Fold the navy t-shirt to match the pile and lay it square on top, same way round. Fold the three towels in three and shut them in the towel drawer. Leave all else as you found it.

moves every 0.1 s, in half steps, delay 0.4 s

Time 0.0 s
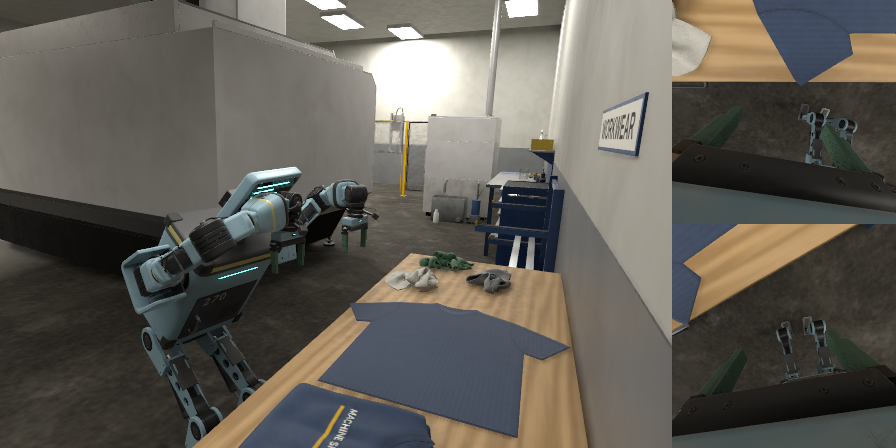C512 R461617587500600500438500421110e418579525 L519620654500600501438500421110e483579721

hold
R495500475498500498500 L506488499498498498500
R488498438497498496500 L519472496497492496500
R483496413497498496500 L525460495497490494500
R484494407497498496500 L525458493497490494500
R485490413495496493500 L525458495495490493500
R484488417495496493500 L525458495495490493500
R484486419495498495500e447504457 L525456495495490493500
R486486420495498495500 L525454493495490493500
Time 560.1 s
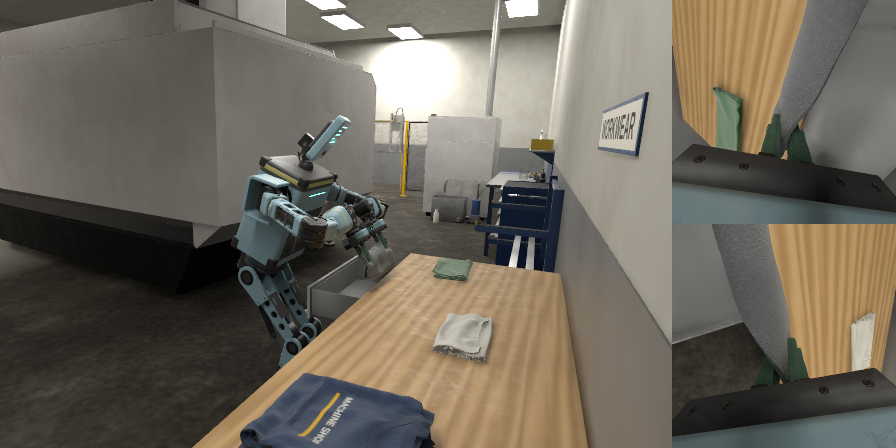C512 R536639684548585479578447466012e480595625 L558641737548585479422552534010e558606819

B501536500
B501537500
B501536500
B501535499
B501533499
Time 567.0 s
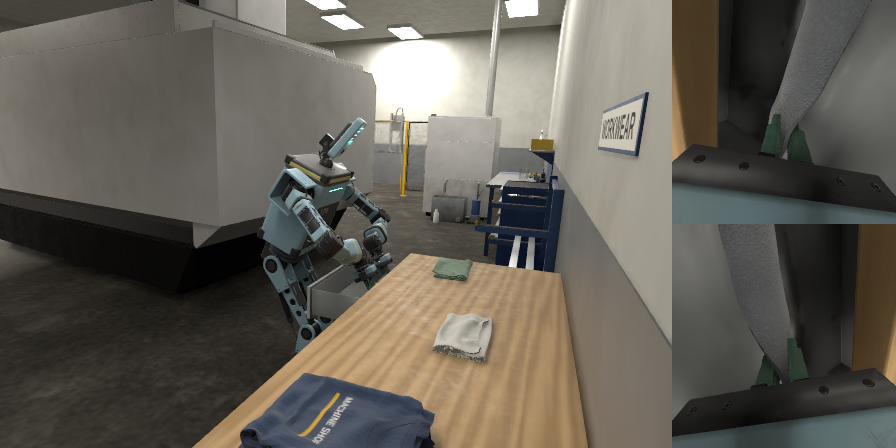C512 R550694733545587480580451465012e493621678 L572696785545587480420549534010e566629867

R477528509498500498500e489520509 L477528509498500498500
R479524509499500496500e489518509 L477524509499500496500
R479522509e491516509 L479522509
R479522509500500498500e491516507 L479522509498500498500
R481518508499500496500 L481520510498500498500
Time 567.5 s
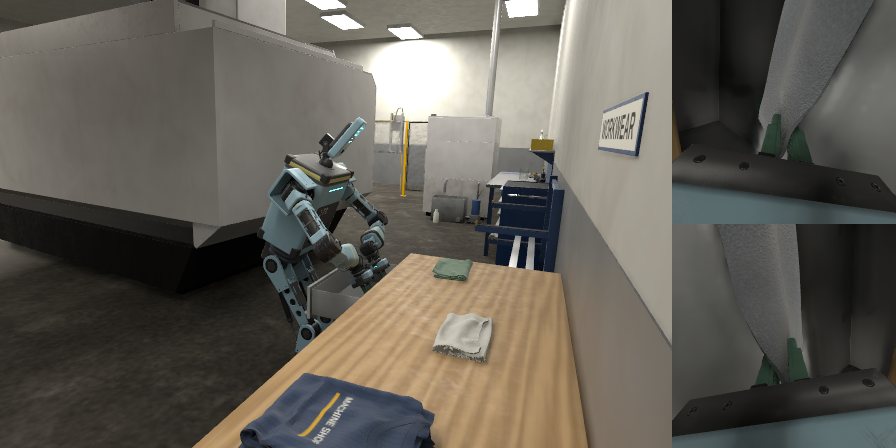C512 R546701734547586479579449466012e491626681 L569703787547586479421551534010e563632868

R481516508 L481518508498500498500
R479516507498500498500 L481516508499500496500
R481516508498500498500 L481514508
R485512506 L487510506
L493510505
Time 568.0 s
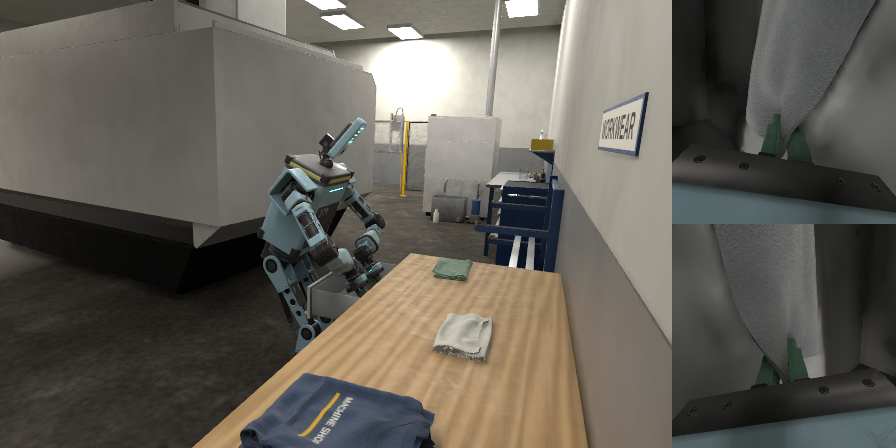C512 R541707737550584478577445466012e489630683 L563710790550584478423554533010e559636869

L498510504502500502500
hold
R498504500 L498504504
R496484499 L497486506
R494464499 L495466505e513486506
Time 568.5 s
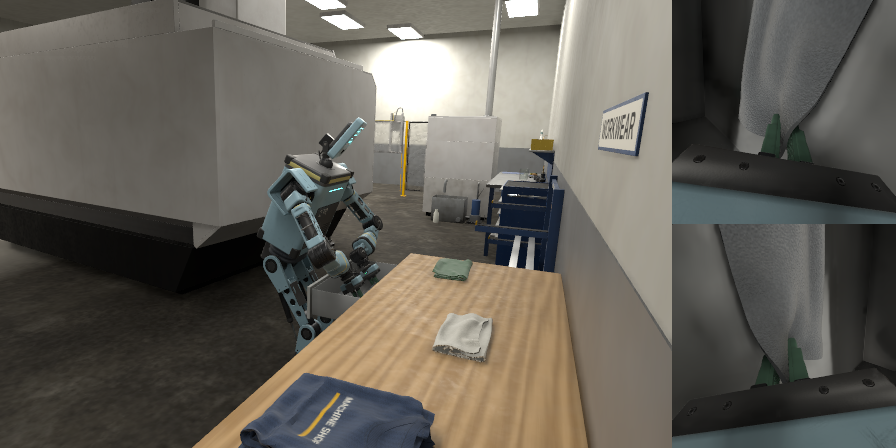C512 R537709738553582477575443467012e487633684 L560711790552582477425557532010e556638869

R496460501 L496458503
R494468503 L494468503
R489482505 L489484505502500500500
R487494506502500502500 L487494506502500502500
R481500508501500504500e502498500 L481500508501500504500
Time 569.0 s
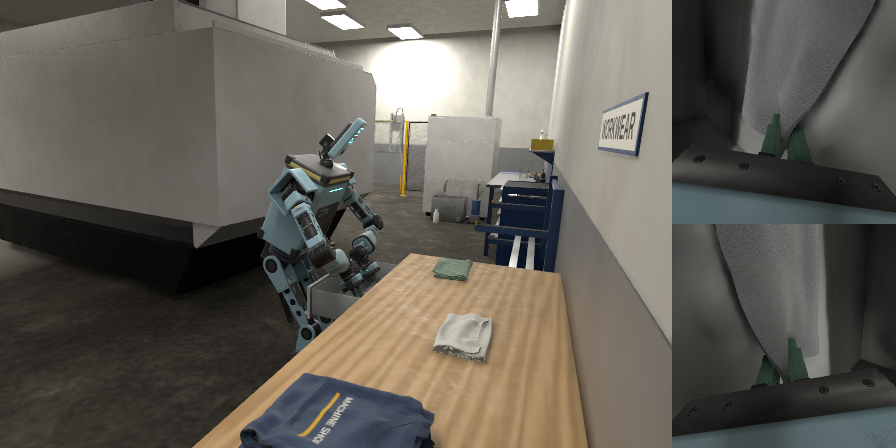C512 R536706739551583478576444467012e486632683 L559708791551583477424556533010e557637870

R479500509501500504500 L479502509
R481500510501500504500 L479502509502500502500
R481502510501500504500 L481502508501500504500
R483504508 L485504506
R485508506502500502500 L487508506
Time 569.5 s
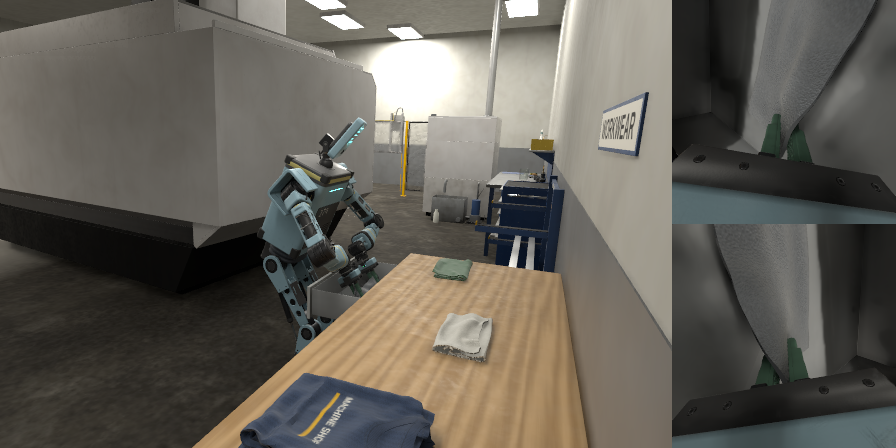C512 R533701740550584478577445467012e486630682 L555703793550584478423554533010e558636872

R487514504 L487514506
R489516505 L489516505
R494510503 L494510501
hold
hold
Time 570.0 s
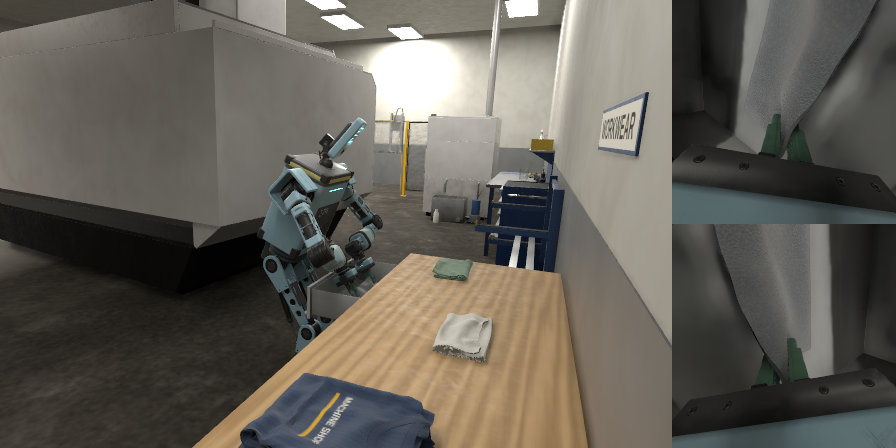C512 R528702742548585479578447466012e485632682 L551704795548585479422553534010e556637873

hold
hold
hold
hold
L500500498
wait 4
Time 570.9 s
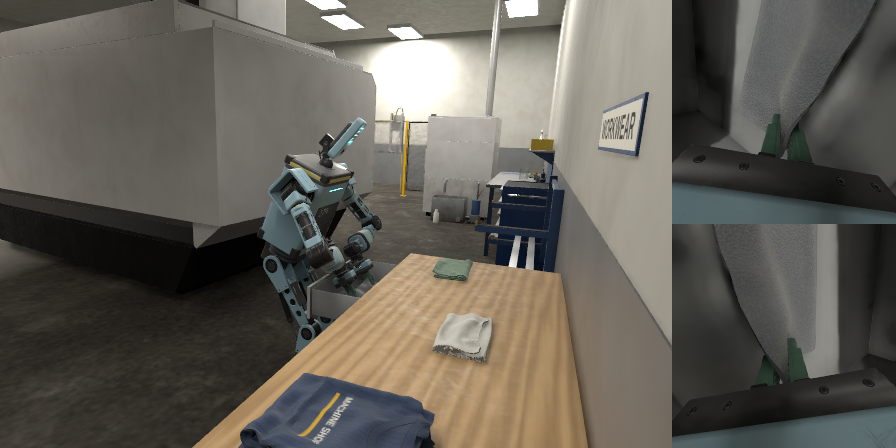C512 R527704743548585479578448466012e484633683 L549706795548585479422553534010e555638873

R498500502500500500510 L498500502500500500510
R496500501500500500515 L496500501500500500516
R496498501 L496498503
R498498502500500500513 L496498501500500500514
hold
R498500500 L498500500
hold
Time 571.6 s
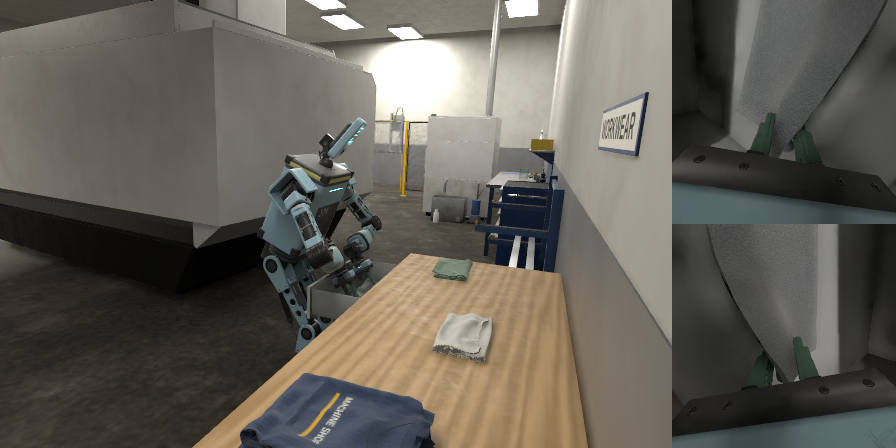C512 R526704743548585479578447466027e484633683 L549706795548585479422553534026e555639873

hold
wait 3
R498500502502500502512 L498498502502500502512
R498498502501500504524 L498498502501500504524
R498496502501500504500 L498498502501500504500
R496496501501500504518 L496496501501500504517
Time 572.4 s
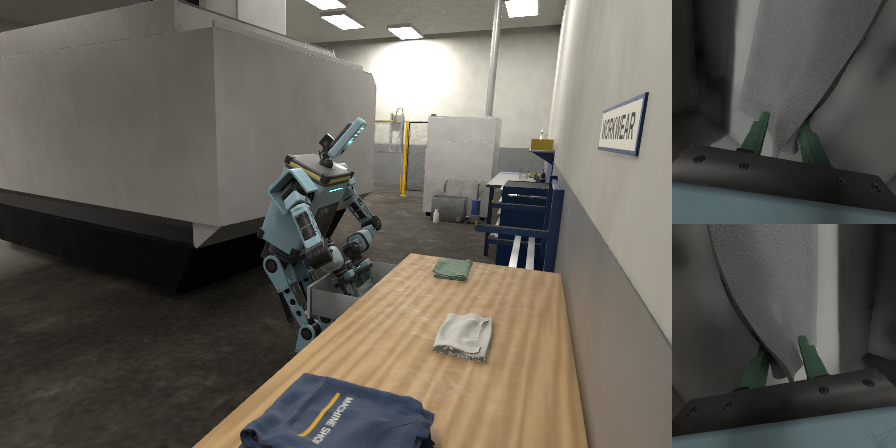C512 R526704743548585479578447466040e484633683 L548706796548585479422553534040e554639873

R494494501501500504500 L496494501501500504500
R496492503501500504500 L496492501501500504500
R494490503503500504500 L494490501503500504500
R492488503503500506500 L492488503503500506503e508494497
R492484503503500506500 L489484505503500506500e510492499
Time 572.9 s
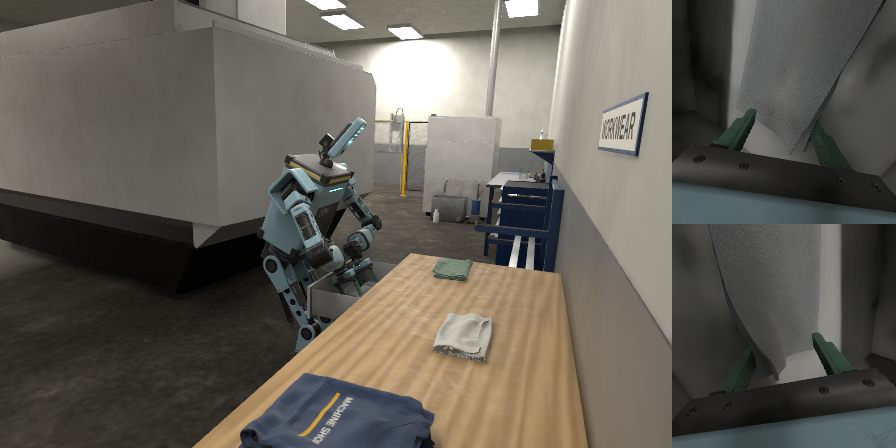C512 R525703743545587480580451465076e484633683 L547705796545587480420549535075e555638873

R491480505501500506504 L489482505503500506500
R492478503501500506500 L492478503503500506500
R494476503503500506500 L494476503503500506500
R496472501503500508500e509484491 L496472501503500508500
R498468500503500508500e513482492 L498468502503500508500
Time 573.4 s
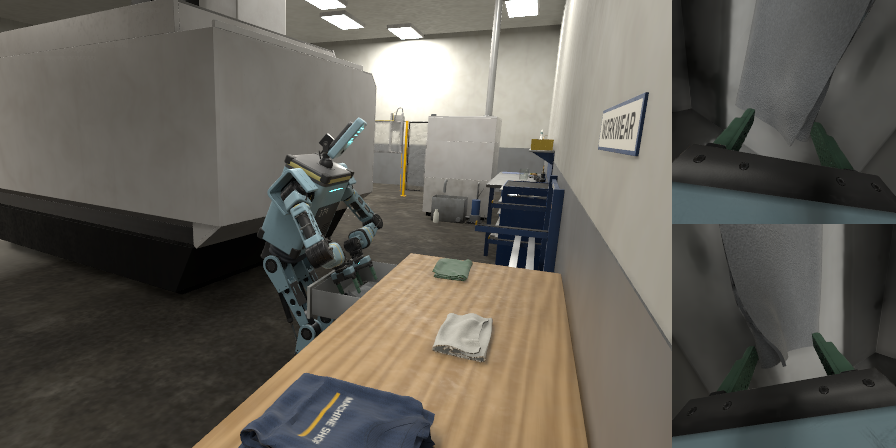C512 R523700744541590483582456464076e484631681 L545702797540590482418544536078e556637873

R500464500503500508500e511482489 L500466502503500508500
R500466500503500508500e509484491 L500466500503500508500
R502478500e507488495 L502476498
hold
R500500500
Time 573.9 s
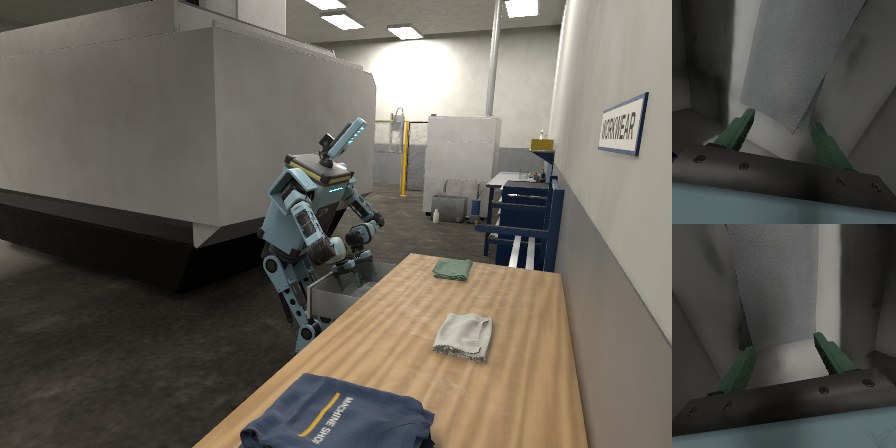C512 R522692745534593485585463463080e486628679 L544694797534593485415537537078e559634873

hold
R504496499502500500495 L502496498502500500496
R526476489503500504500 L523476491503500504500
R547456478505500511495 L547454480505500511495
R558448475504500513500 L555446477504500513500
R555446477504500513500 L553446477504500513500
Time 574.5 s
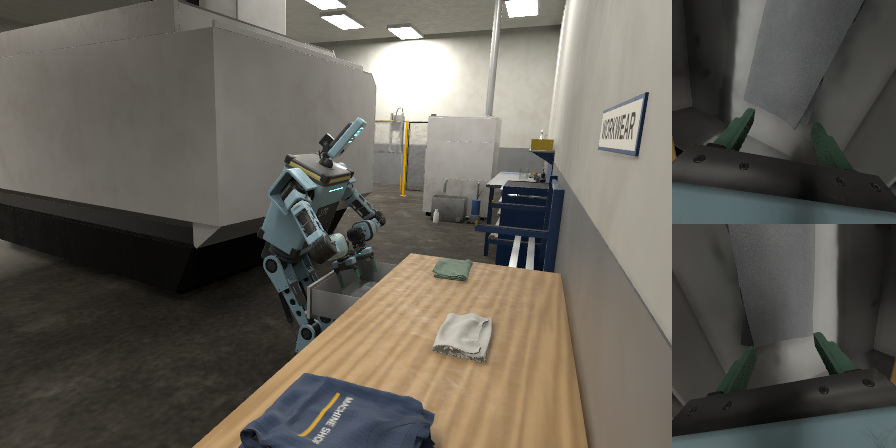C512 R522688745532594486586465463080e487626678 L544690797531594486414535537078e560633873

R549444480505500511500 L549444480505500511500e535462480
R547444480503502508496 L545442480505500509496
R545446480503502506500 L543444481503500506500
R545446482503500506500 L541446481503500506500
R545450482503500506500 L543450481503500508500
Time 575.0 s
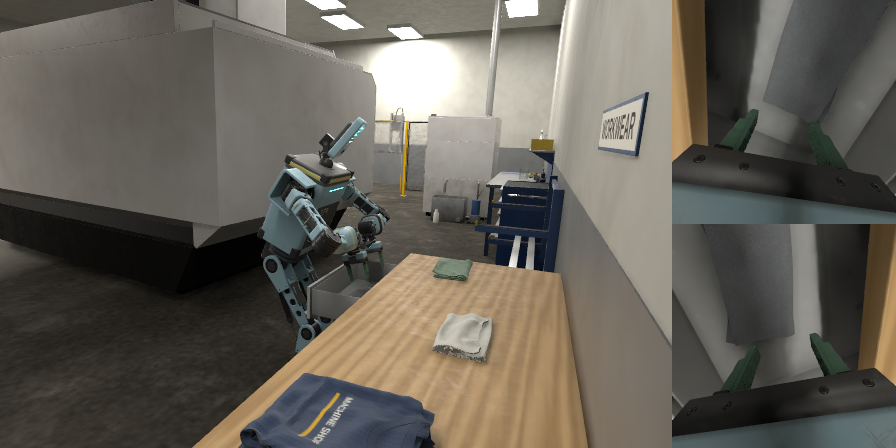C512 R533677740524597490589474462070e492617674 L555679793524597489411526538069e567626870

R549456480503500506497 L547454480503500508500
R556462475e522466501 L555460477
R562468472500500502500 L562466474502500502497
R571470469500500502500 L568470470
R577474468 L575472467500500502500
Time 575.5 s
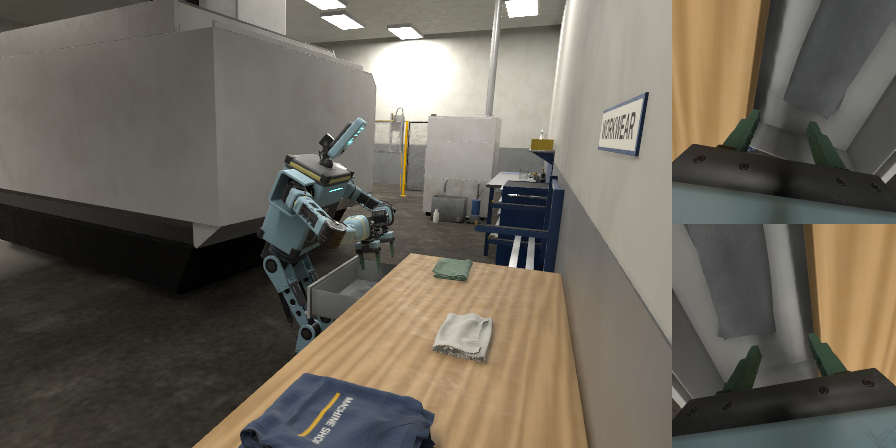C512 R545662735517598493590482461066e497607672 L568664787516598493410518539065e575617865

R581478466502500502500 L579476466500500502500
R579482466 L577480466
R549488478 L549488478500500500500
R517496492
L500500500
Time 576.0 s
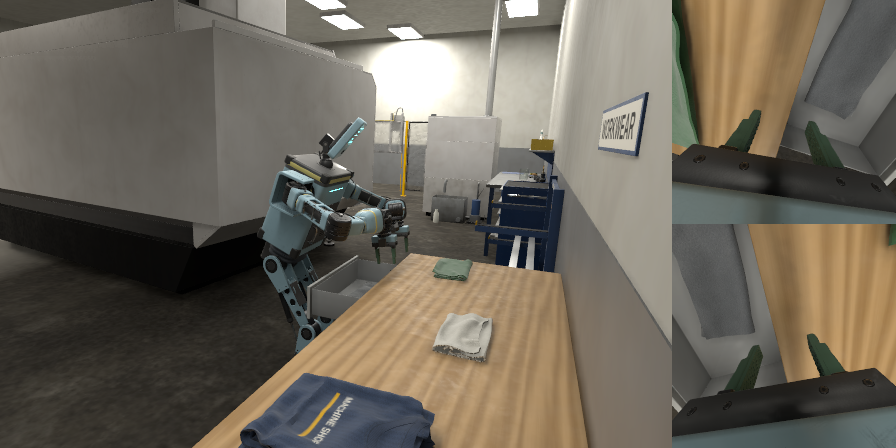C512 R563653727514599494591485461063e503600674 L586655779513599494409514539062e579610858

hold
hold
B501504500
B501510500
B502518500
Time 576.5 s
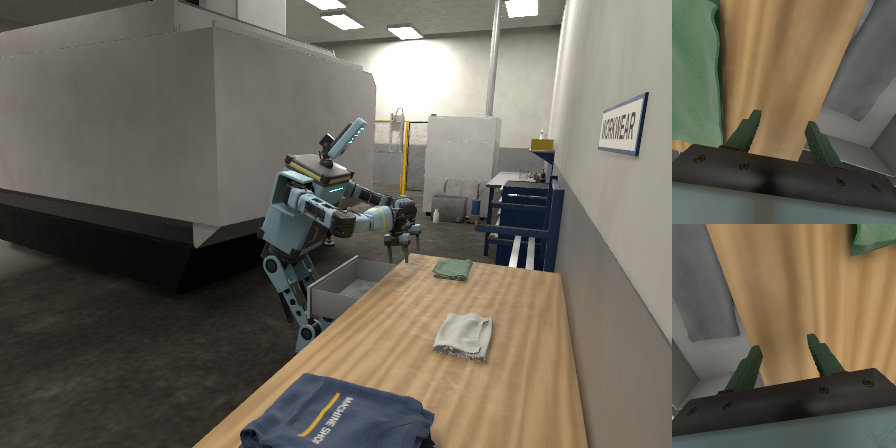C512 R574650722513599495591486461063e507598677 L596652775513599494409514539062e581607852

B503525500
B503529501
B503531501
B503532500
B503531500
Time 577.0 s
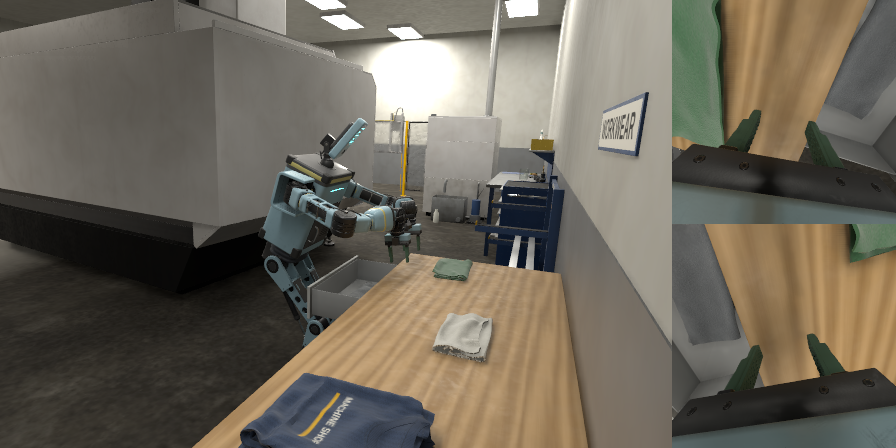C512 R576650725513599495591486460063e509598680 L598652778513599494409514539062e583607856

B503527501
B503521501
B502515500
B501508500
hold
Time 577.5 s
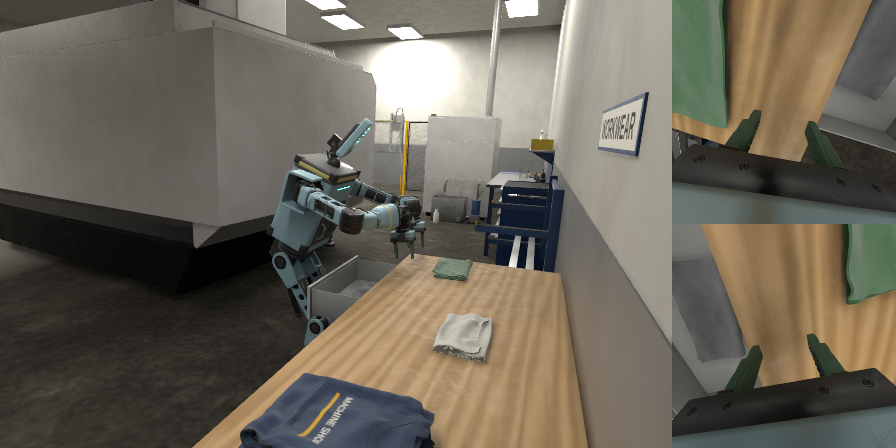C512 R585650741513599495591486461063e518598695 L607652793513599494409514539062e591607871

hold
hold
hold
hold
R525502495 L525502495
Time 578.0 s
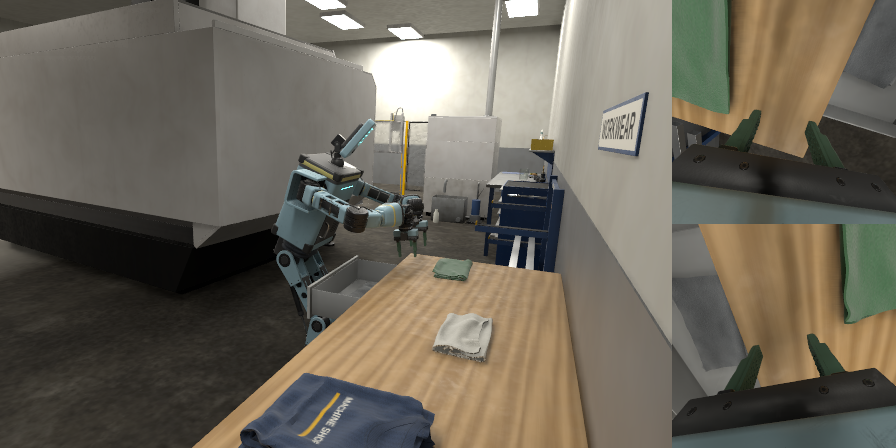C512 R589650747513599495591486461063e522598701 L611652800513599494409514539062e594607878

R548504488 L548502488
R558504485 L558502485
R558504485 L558504487
R556502485 L556502487500500500500
R556502485 L556502485
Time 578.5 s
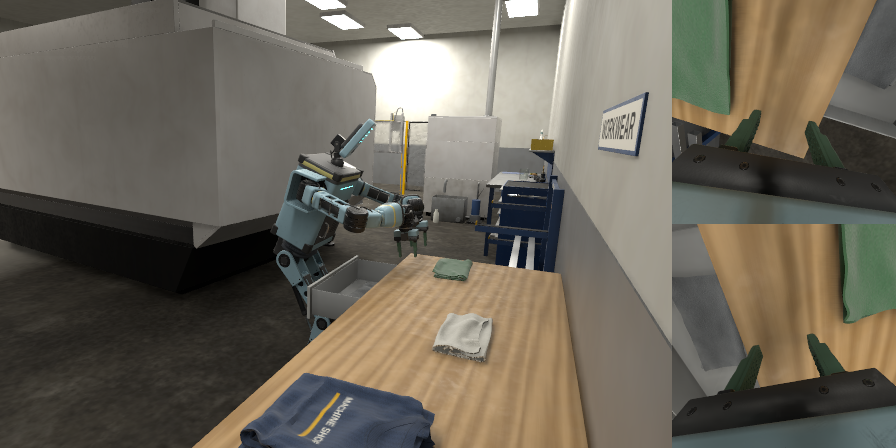C512 R590650747513599495591486461063e523598702 L612653799513599494409514539062e594607877

R558504487 L556504485
R554504487 L552504489500500500500
R531502492 L531500492
R510498497
L500500500
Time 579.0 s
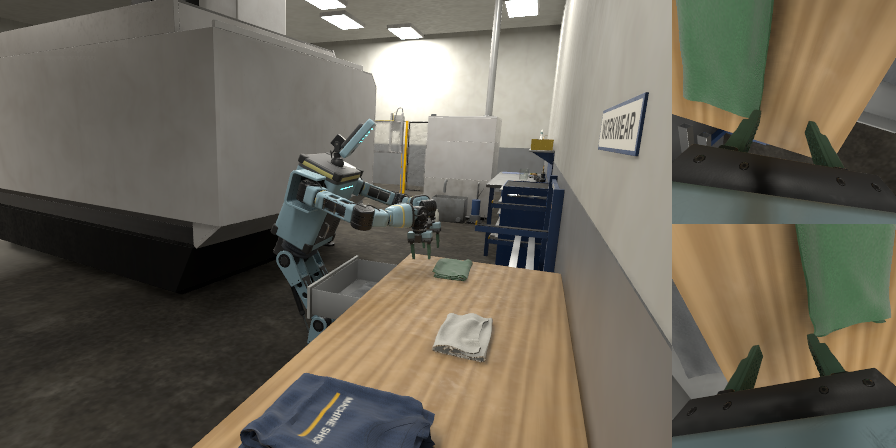C512 R606651742512599495591487461063e531597710 L628653795513599495409514539062e595604869

hold
R504504499498500500500 L504504501
R527520495 L523520495
R547536494500500500503 L538538489500500500503
R547540492 L538542487
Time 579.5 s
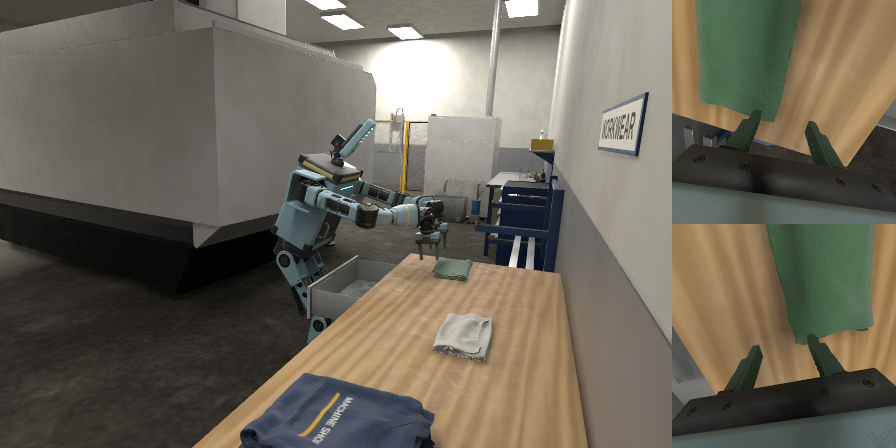C512 R613652741513599495591486461063e535596716 L636654793513599495409514539062e595602864

R535536492 L530538490
R519530496 L517532494
R508528499 L506528499
R504524499 L502524498
R502522498 L502522498
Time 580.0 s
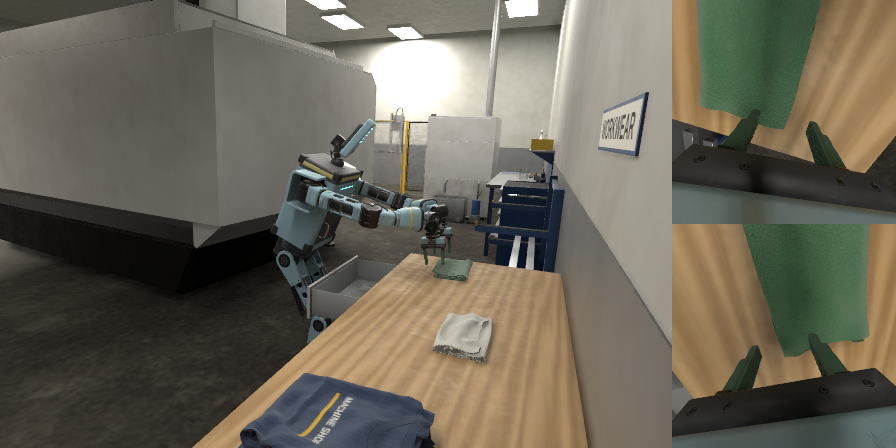C512 R621658739512599495591487461066e540597725 L642660792513599495409514539065e594603858

R502518500 L502518498
R500516500 L502516500
hold
R500504500
hold
